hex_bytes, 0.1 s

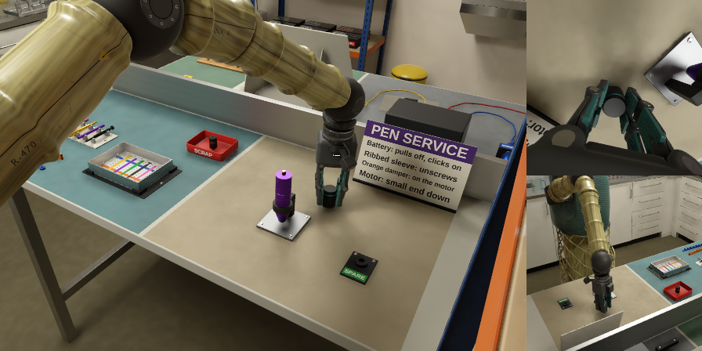R 154 593 802, -2 100 0, -100 -2 8, 30. Base. Camera 632, 0 56 83, 100 -1 0

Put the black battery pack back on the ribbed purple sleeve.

800804724800800800D22800800800
